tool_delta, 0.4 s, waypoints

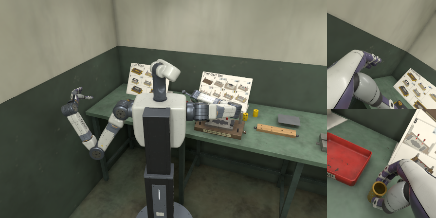R 198 1022 1801, -26 95 18, 39 -7 92, 30, tips 15 23 125, 24 68 126, 6 67 126, -10 40 66, -22 39 59. L -534 721 1491, 56 23 79, 74 28 -61, 96, tips 15 12 123, 21 -106 124, 4 -106 125, -13 -107 122, -28 -104 102. Base. Camera 1075, -1 50 87, 100 3 0

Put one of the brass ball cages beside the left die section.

R503500491500500500482t502524493i498486496m500488495r500500495l502500496 L500500500 B500500500
